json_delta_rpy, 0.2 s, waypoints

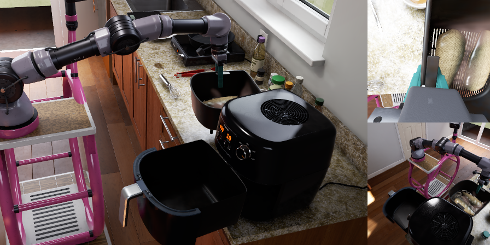R 274 720 175, 11 7 -99, 99 -14 10, 22. Camera 1650 -31 1041, -75 33 -57, 36 93 6

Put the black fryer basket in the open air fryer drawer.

{"arm": {"position": {"x": 1.2, "y": -4.6, "z": 5.0}, "rotation": {"roll": -0.3, "pitch": -2.7, "yaw": 0.0}, "grip": 0.00}}
